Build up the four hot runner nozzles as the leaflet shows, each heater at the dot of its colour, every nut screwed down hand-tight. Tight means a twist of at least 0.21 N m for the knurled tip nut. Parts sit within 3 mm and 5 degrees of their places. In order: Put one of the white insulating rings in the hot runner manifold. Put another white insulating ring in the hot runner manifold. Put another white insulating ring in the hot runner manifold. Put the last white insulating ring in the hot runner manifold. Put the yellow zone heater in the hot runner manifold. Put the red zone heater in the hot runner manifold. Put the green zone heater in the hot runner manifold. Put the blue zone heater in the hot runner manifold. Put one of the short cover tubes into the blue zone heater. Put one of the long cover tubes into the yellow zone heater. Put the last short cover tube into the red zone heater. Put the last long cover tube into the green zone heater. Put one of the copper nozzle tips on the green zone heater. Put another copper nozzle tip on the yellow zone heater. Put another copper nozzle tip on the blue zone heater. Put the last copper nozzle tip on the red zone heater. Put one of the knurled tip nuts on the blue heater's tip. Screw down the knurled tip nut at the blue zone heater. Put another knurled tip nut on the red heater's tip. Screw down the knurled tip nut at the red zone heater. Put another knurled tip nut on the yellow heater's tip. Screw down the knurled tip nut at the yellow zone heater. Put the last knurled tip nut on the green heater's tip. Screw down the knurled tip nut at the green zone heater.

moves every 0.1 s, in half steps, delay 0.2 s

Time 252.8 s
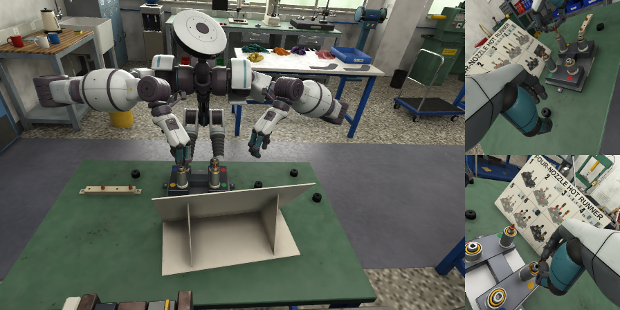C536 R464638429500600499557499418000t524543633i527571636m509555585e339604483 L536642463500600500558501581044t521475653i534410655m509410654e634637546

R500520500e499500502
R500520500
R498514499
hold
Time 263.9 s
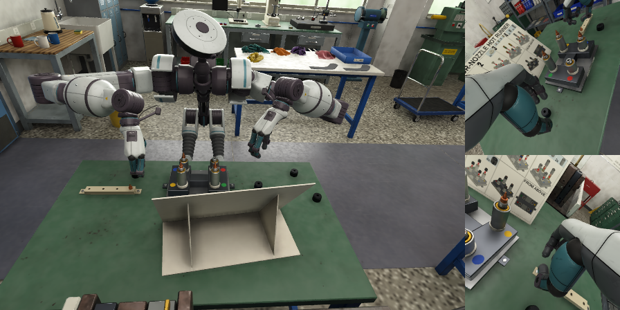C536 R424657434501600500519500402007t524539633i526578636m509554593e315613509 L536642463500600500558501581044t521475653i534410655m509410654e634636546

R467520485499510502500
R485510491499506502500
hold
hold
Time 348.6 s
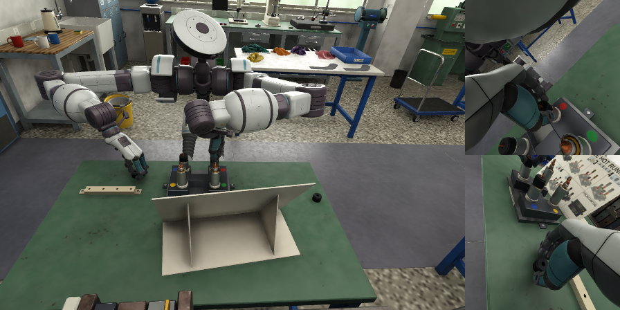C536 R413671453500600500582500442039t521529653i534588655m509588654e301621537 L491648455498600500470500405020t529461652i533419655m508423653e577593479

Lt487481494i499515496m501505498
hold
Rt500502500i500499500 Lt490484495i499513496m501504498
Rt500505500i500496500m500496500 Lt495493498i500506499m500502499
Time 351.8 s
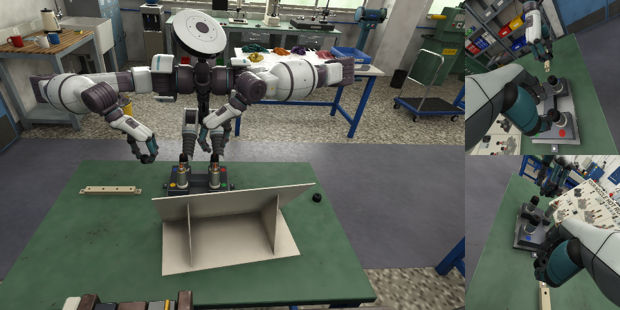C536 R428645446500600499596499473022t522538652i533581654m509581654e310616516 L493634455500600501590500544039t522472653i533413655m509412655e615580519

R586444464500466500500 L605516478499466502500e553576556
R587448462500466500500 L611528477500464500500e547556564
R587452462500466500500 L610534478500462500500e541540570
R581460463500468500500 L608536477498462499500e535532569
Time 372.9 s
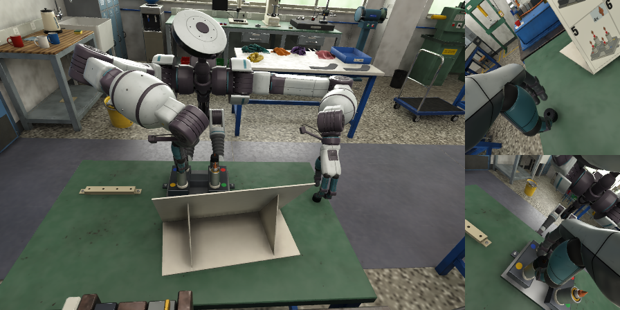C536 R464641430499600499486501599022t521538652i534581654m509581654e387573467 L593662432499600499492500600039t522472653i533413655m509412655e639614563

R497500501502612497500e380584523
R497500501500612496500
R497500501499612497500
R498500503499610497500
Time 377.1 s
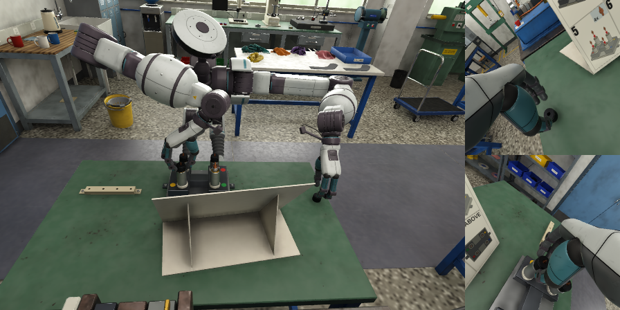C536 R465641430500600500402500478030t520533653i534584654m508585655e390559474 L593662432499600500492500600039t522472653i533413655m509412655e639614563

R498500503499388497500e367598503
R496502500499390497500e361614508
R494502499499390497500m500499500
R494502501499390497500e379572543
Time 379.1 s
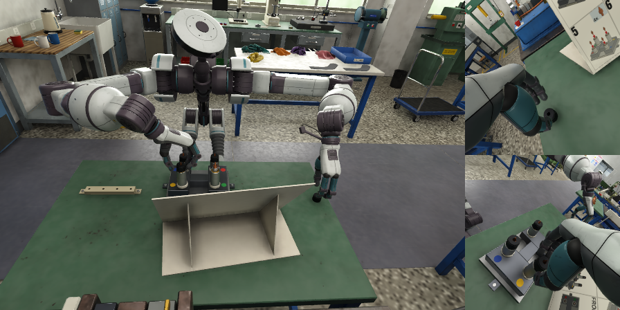C536 R463641430501600498588500547039t521529653i534588654m509588654e350608474 L592662432499600500492500600039t522472653i533413655m509412655e639613563

R504498500501388503500e608478454
R506500499501388506500e602444469
R504500498501392506500e589406485
R504494500500402504500e579374502
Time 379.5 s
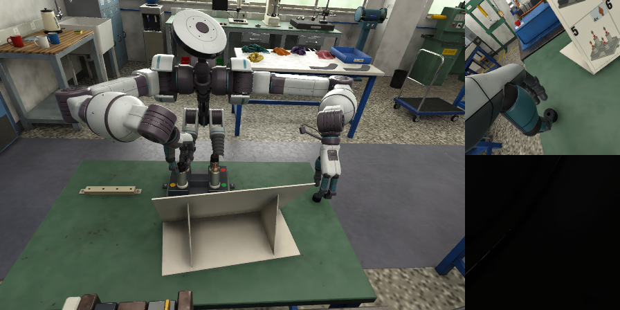C536 R464641430502600498530501595039t521529653i534588654m509588654e370607464 L592662432499600500492500600039t522472653i533413655m509412655e639614563

R502496504500410504500e573366515
R501496503498418503500e564376523
R501498503498424503500e549406523
R500498500499448502500e533442515
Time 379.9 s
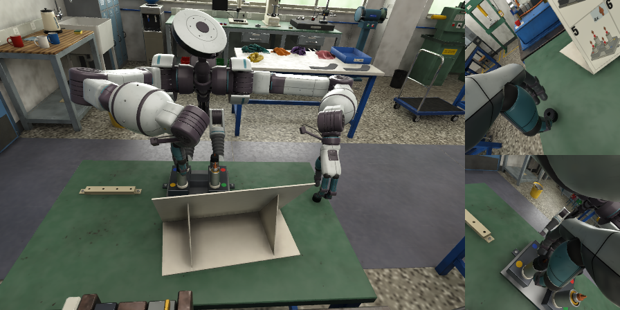C536 R465641430502600500461501592039t521529653i534588654m509588654e385585463 L593662432499600500492500600039t522472653i533413655m509412655e639613563

R500498500501476503500
R498500499
hold
hold
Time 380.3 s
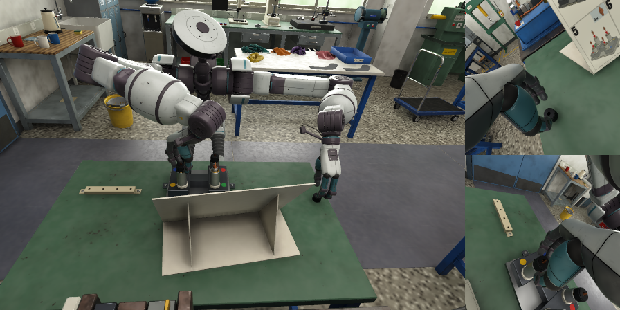C536 R465641430501600500430501571039t521529653i534588654m509588654e392573466 L593662432499600500492500600039t522472653i533413655m509412655e639614563

hold
Rt501502500i500498500m500498500 L502514501
Rt501505500i500495500m500495500 L503528499
R500500500500502500500t500508500i500492500m500492500 L502540501
Rt500510500i500490500m500490500 L500538500e502502501
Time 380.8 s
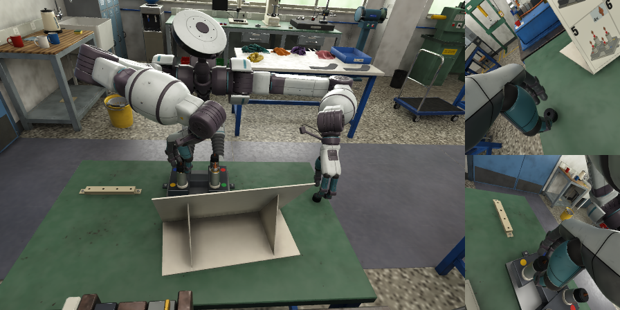C536 R465641430500600500430500571038t521529653i534587654m509587654e392572466 L593663432499600499492501600039t522472653i533413655m509412655e639614563

R500500500500502500500t500501500i500499500m500499500 L500532500e500498500
R500500500500506500500t501507498i499498499m499497498 L501520498
R501502498500528500500t502516495i498494497m499493496 L500512500
R499502497500554500500t502521493i498491497m499490496e485504502
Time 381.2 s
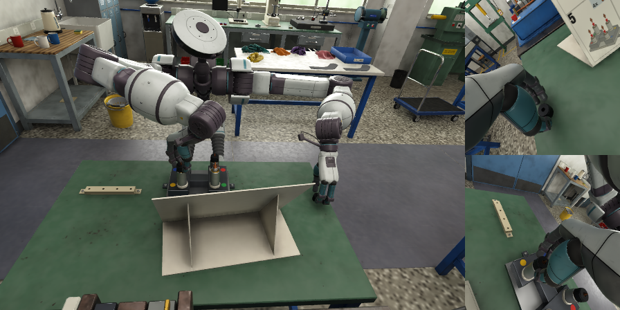C536 R465641430500600500431500572025t521535653i534581655m509581655e392572466 L593670432499600500492500600039t522472653i533413655m509412655e639615563

R497500498500582500500i498490497e472500507
R496498500498600499500t502520494i499488497m500489496 L500498500
R497498501499608497500e422532508
R497500501499610497500e399560508
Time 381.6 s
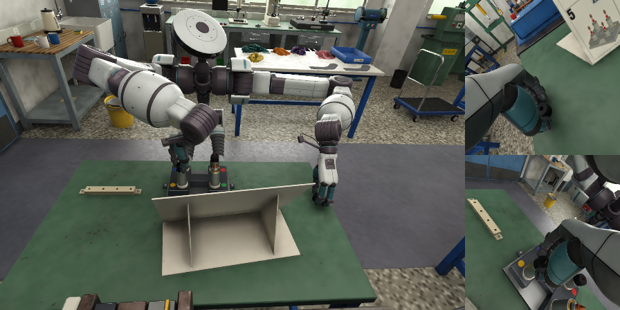C536 R465641430500600499458501591023t522538652i533581654m508581654e390573467 L593672432499600500492500600039t522472653i533413655m509412655e639615563

R496500500502612497500m500490497e383588510
R497500501502612497500e379578524
R497500501500612496500e384560536
R496500502499612497500
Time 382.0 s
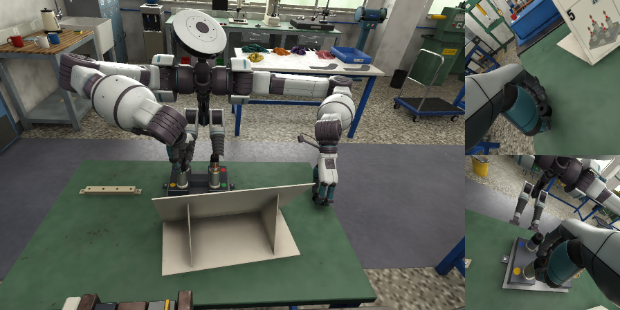C536 R464641430499600499533502594022t521538652i535580654m509580654e372583469 L593672432499600499492500600039t522472653i533413655m509412655e639615563

R496500502499612497500e399490565
R498500503498610496500
R501500503498602496500e431448570
R501500503498592496500
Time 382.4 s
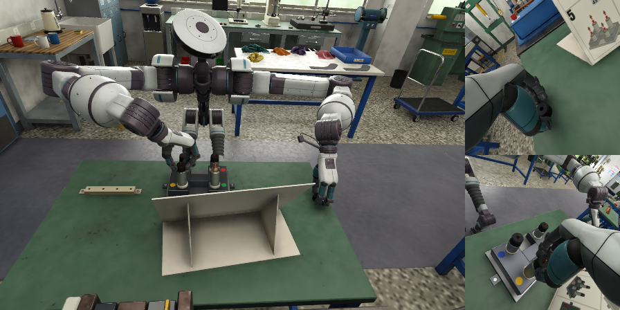C536 R464641430499600500590501543022t521538652i535580654m509580654e351588478 L593672432499600499492500600039t522472653i533413655m509412655e639615563

R501500503498582499500
R501500503498572499500e487430548
R501500503497566498500
R501498503497562498500
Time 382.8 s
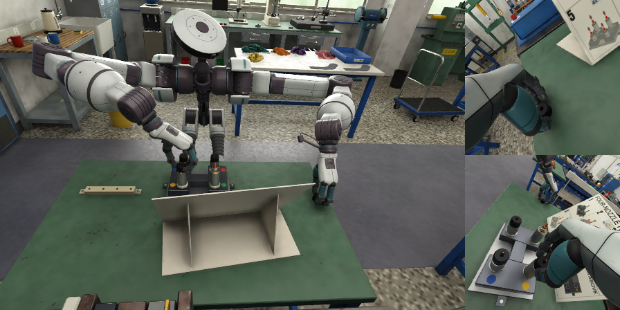C536 R464641430499600500598501479022t521537652i535580654m509580654e341577490 L593672432499600499492500600039t522472653i533413655m509412655e639615563

R501500503498562499500e511450523
R502500501499562502500e512474507
R502500501499562502500e510494495
R502500501499564502500e513508482
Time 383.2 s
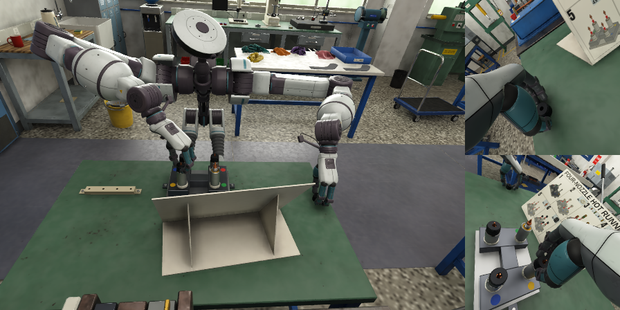C536 R464641431500600500579500438022t521537652i535580654m509580654e343564497 L593672432499600499492500600039t522472653i533413655m509412655e639615563

R502500501499574502500e519526465
R502500501499584502500e531544446
R504500500499594502500e548554429
R504500500498604503500e572564413
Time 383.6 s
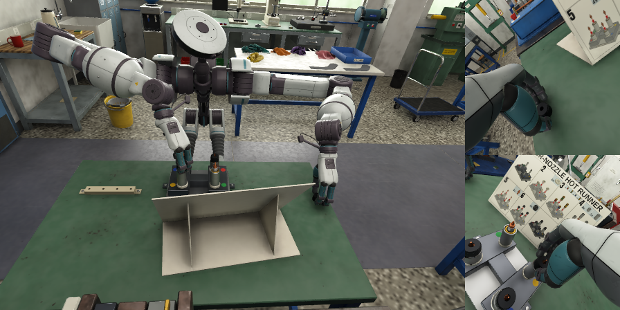C536 R464641431500600501542500409022t521537652i535580654m509580654e345565494 L593672432499600500492500600039t522472653i533413655m509412655e639615563

R504500500498610503500e594544417
R503500499500612504500
R503500499500612504500t506521494i497491497e617466455
R503500499500612504500e618462465
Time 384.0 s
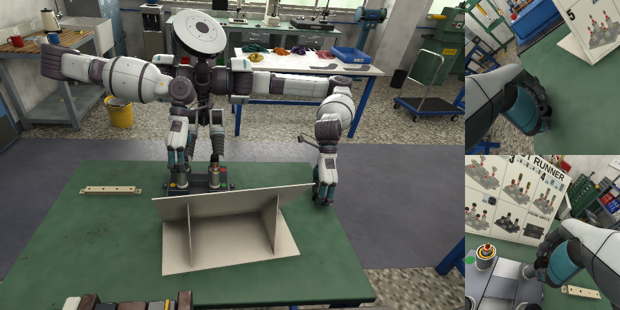C536 R465641431502600500474500404022t518537652i535579654m509580654e357577479 L593672432499600500492500600039t522472653i533413655m509412655e639615563

R503498499502612504500t510521494m499489496e612454478
R501500498502612504500e604454487
R500498500502602504500t513520494e593444501
R500498500502586504500e578442510
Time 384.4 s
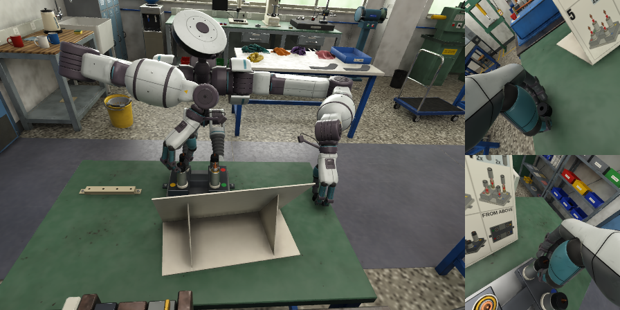C536 R465642430502600499414501449021t514539652i534578654m509582654e378571471 L593672432499600500492500600039t522472653i533413655m509412655e639615563

R500498500501558503500t516520494m499487495e554456512
R501496498499528502500
Rt518520495i497489497m500489496
hold
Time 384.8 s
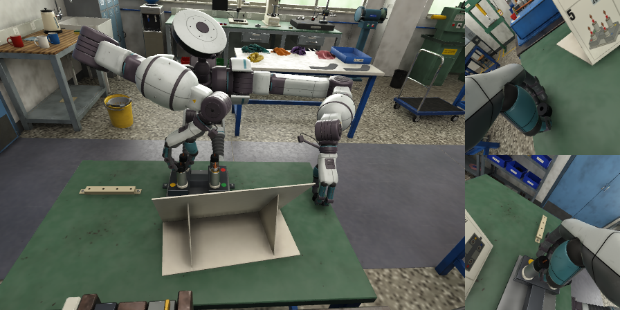C536 R465642430500600499400500506020t513539651i534579654m509580654e393560472 L593671432499600499492500600039t522472653i533413655m509412655e639615563

Rt514519495i498490497m500491496 Lm500501500
Rt508508498i499495498m499496498 Lt499497501i500504500m500505500
Rt499500500i500500499m499500500 Lt499494501i500507500m500508500
R499498497500500500500t500499500i500501500 Lt499491500i500510500m500510500
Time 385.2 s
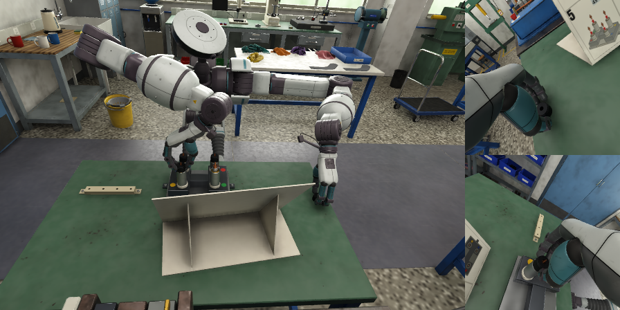C536 R465642431500600499400500508020t513539652i534580654m509580654e394560473 L593672432499600499492500600038t522472653i533413655m509412655e639615563

Rm500500499 Lt500489500i500505500m500506500
R500492500t501500499i500501500m500500499 L500500500500498500500t500501500i500505500
R501480498t501499500i500502500m500501500 Lt501496498i500502499m500503498
R501464498500502500500t502494500i500506500m500505500 L500500500500498500500t501490497i499505498m500506497
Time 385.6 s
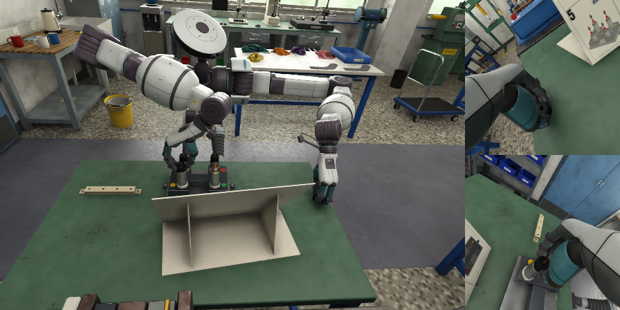C536 R465641430500600499400500508024t512537652i535581654m508582654e394560473 L593672432499600500492500600025t521465654i533420655m509420655e639615563

R500452500t505492501m501507500e501476514 L500500500t502482495i499506498m500508497
R499454502t506493501i499504500m501505500e501476514 L500500500500498500500i499507498
R501464503t506496501m501502500e500482512 L500498500m499508497
R500480500502480501500e490492508 L497488501i499508498
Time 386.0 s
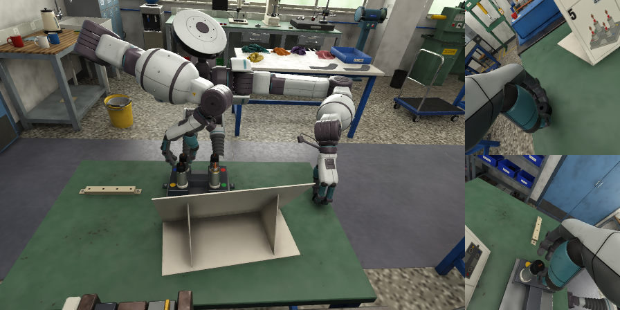C536 R465634430500600499400500509036t516531652i535587654m509588654e394557474 L593672432499600500491500600023t522465653i533421654m509421654e639615563

R501492498502450501500i500500501e475494510 L493474500t500485496
R500498500500420500500e453494516 L469458500500498500500
R499500502498400499500 L442446499500494500500
R496500502498400499500e420504523 L416444500501488498500
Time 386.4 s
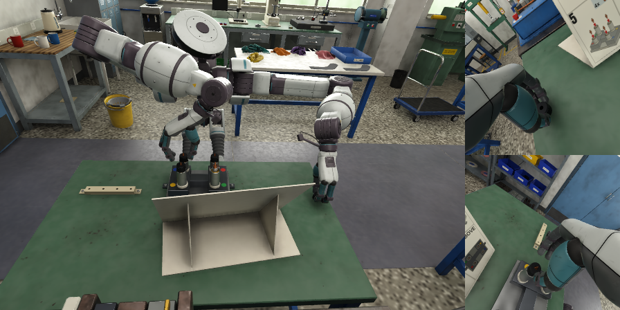C536 R465630430500600500401500487040t520528653i534588655m509588654e392554476 L592669432499600500490500599022t522464653i534421654m509422654e639615563

R496502502500412500500e414532510 L404448500501486498500
R490498501501438498500t501500501e421544503 L400452499500486500500e482466437
R477496502499464497500 L400456499500486500500e478462433
R456488506499474497500e422534516 L400456499500486500500e472460427
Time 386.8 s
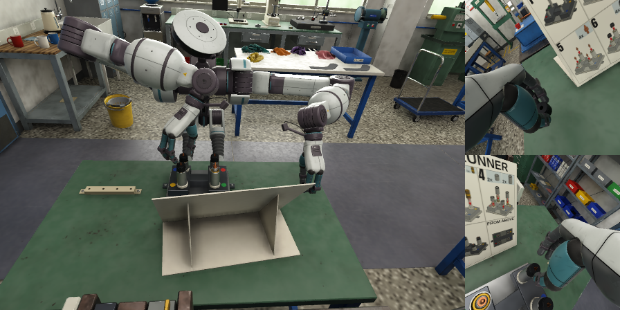C536 R465630431499600500429499430040t520528653i534587655m509588654e378556480 L575658433499600499482500598022t522464653i534421654m508422654e637611555

R436482512498472499500e401548524 L398454501500486500500e468460419
R419480513500466500500e385552537 L397452500501486498500e461456418
R413480515501464498500e380562546 L395456499501486498500e456454414
R413476515501462498500e382568554 L397456500502486501500e450450413
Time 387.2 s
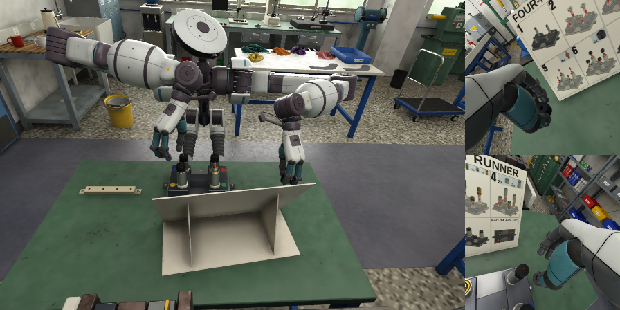C536 R455627432499600499445499416040t521528654i534587655m509588654e361564482 L555649433499600499472501596022t522464653i534421654m508422654e633603541

R414476513501462498500e388578556 L400454499502484501500e445450414
R414476513500462500500e396576563 L401454500501484498500e439450413
R414478513500462500500e404578565 L398454501501486498500e432450416
R419478513500464500500e417566566 L397456500500486500500e426446422
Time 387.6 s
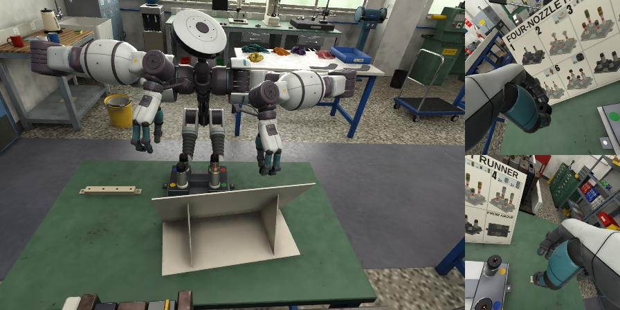C536 R438622435500600499470499405040t521528654i534587655m509588654e338578493 L534640433499600499462500592022t522464653i534421654m508422654e623594524

R429482513501468498500 L398456498500486500500e421444426
R447484510501476498500 L400460499500486500500e416450427
R464490506500484500500e470528533 L398464501501486498500e414452430
R482494503500492500500 L407478499500488500500e414462438
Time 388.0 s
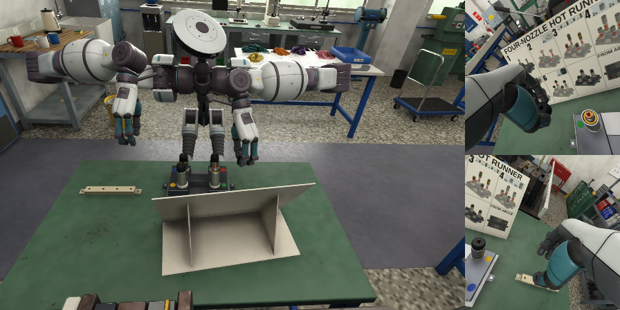C536 R422618438500600499494499400040t521528654i534587655m509588654e321591506 L514631433499600499453501588022t522464653i534421654m508422654e608583508

R493500500 L418494499500490500500e425476447
L444512499502492501500e448488463
R503498499500500500500 L471520501502494501500e470500477
L491518499500496500500
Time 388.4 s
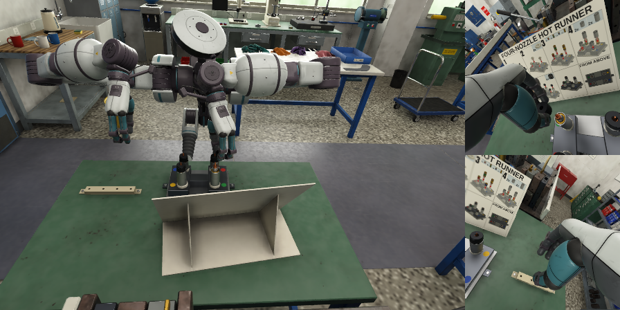C536 R418617438500600499499499400040t521528654i534587655m509588654e317595511 L496628433500600499445501584022t522464653i534421654m508422654e591575496

hold
R500500500 L500502500
hold
hold
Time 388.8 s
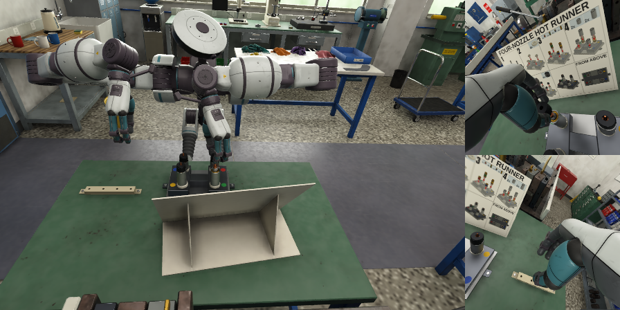C536 R419617438500600499499499400040t521528654i534587655m509588654e317595511 L493631433500600499443500582022t522464653i534421654m508422654e587575492

hold
L499512502
L497524501t499485496m500508497
L497534501
L498530499
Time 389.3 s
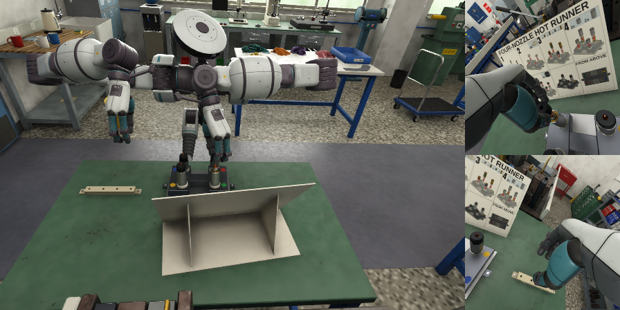C536 R419617438500600499499499400040t521528654i534587655m509588654e317595511 L493631433500600499443500582022t522464653i534421654m508422654e587576492

L500526500
L502522501
L502518501e504504500
L500516500500504500500e503500502
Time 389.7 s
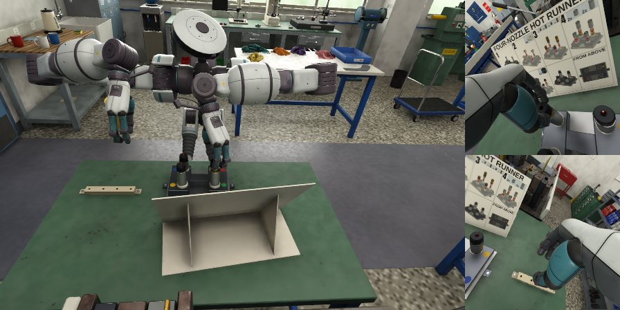C536 R419617438500600499499499400040t521528654i534587655m509588654e317595511 L493638433500600500443500582022t521464653i534422654m509421654e587579491

L500510500500528500500e526508516
L499504502500556500500e553520532
L501502503502584501500
L501502503501600503500e582548558
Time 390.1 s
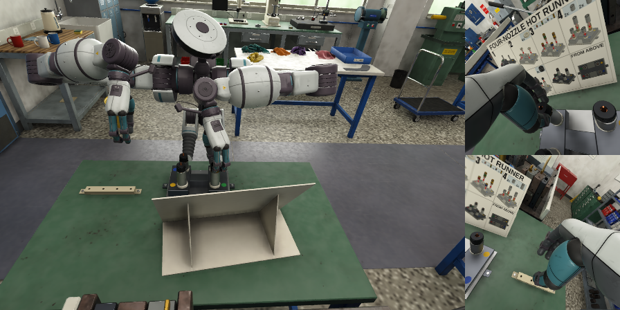C536 R418617438500600499499499400040t521528654i534587655m509588654e317594511 L493641433500600500449500586022t520464653i534422654m509421654e589580492

L501502503501602503500
L501502503501598503500
L500502500501590503500e551548539
L500502500501586503500
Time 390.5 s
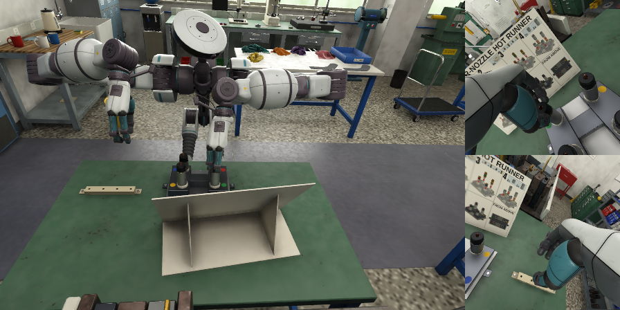C536 R419617438500600499499499400040t521528654i534587655m509588654e317595511 L493641433501600500510500599022t520464653i534422654m509421655e604588501

L500502500501584503500
L500502500502582504500e513540501
L500502500502582504500
L500502500502582501500
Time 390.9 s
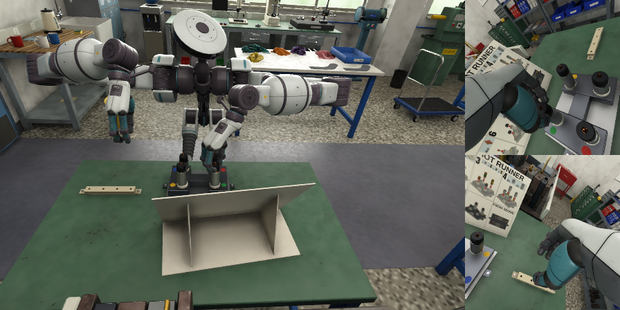C536 R419617438500600499499499400040t521528654i534587655m509588654e317595511 L493641433501600499566500575022t520464653i534422654m509421654e611597506

L498504499502586501500e473544460
L498502499502590501500t502485496i499508498
L498502499503598499500e444536438
L498502499503604499500e427526427
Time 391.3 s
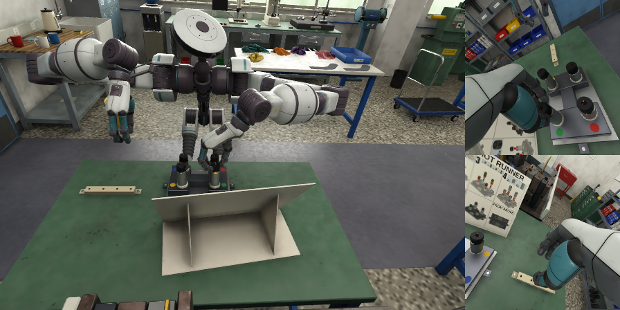C536 R419617438500600499499499400040t521528654i534587655m509588654e317594511 L493641433500600499596500527022t520464653i534422654m509421654e609605502

L498502499503608499500
L498502499502610497500e406510423
L498502499502612497500
L497502501500610496500e402490438
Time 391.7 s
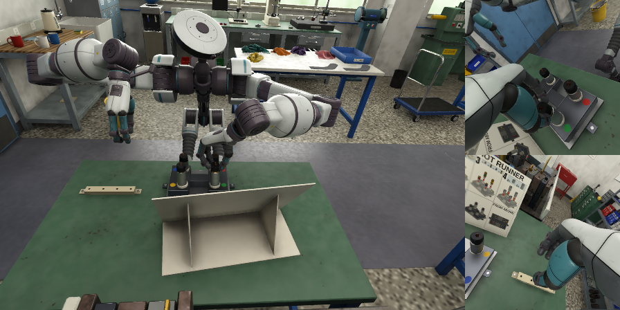C536 R419617438500600499499499400040t521528654i534587655m509588654e317595511 L494641433498600499590501457022t522465653i534422654m509422654e597612490

L496502500500610496500e410452452
L496502500499610494500e418400469
Re500502500 L497502501499602494500e425366484
L498500499500590496500e429352501
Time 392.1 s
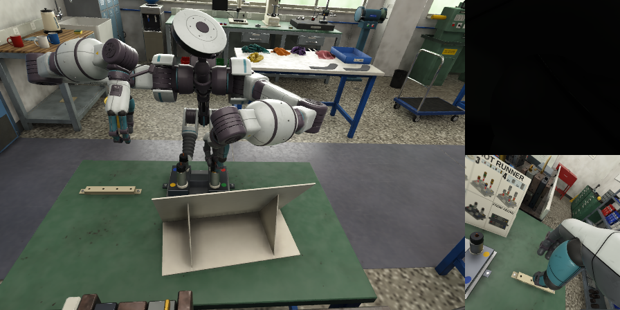C536 R419617438500600499499499400040t521528654i534587655m509588654e317594511 L494641433498600499535500406022t522465653i534422655m509422654e579609478

L500500500500582496500e433364510
L498500499498578496500t498484496i498508497m500506498e439388514
L498500499498568496500e454420514
L500500500499540497500
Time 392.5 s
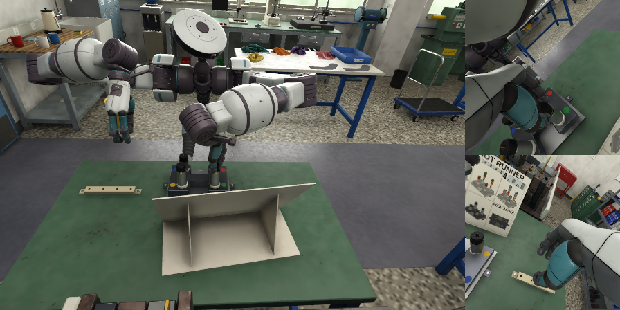C536 R419617438500600499499499400040t521528654i534587655m509588654e317594511 L493641433498600501470500405022t523465653i534422655m509422654e565583477

L500500500499516497500
hold
hold
L500502500t499490497i499506498m500505498
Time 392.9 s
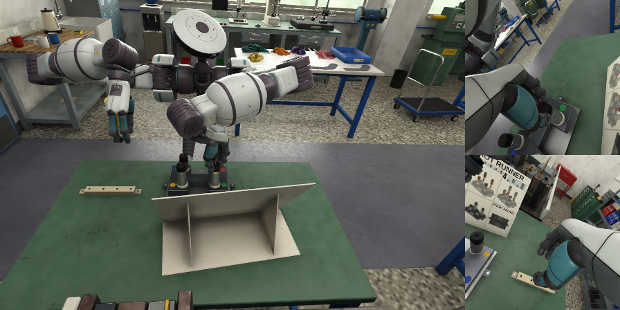C536 R419617438500600499499499400040t521528654i534587655m509588654e317594511 L493641433499600501442500419022t523464653i534422654m509422654e560573479

L500502500498498499500t500497499i500502499m500502499e497496501
Lt500501500i500499500m500499500e497496501
L498500499500494500500
L501500498500472500500i500499500m500499500e504502500
